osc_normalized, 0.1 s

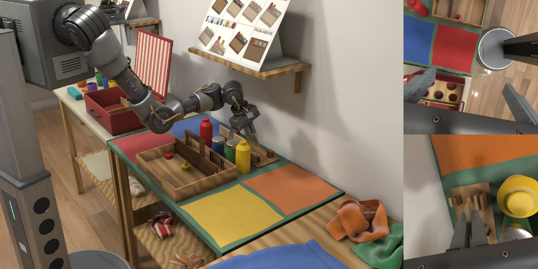R 579 -509 122, 31 -24 -92, -90 24 -37, 5. L 372 16 458, -5 -17 -98, -95 30 0, 110. Base. Camera -640 -1296 842, 68 59 -44, 64 -77 -3

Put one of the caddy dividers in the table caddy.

[-0.004, 0.014, 0.026, -0.055, -0.076, 0.042, 1.00, 0.000, 0.000, 0.000, 0.000, 0.000, 0.000, -1.00, 0.000, 0.000, 0.000]
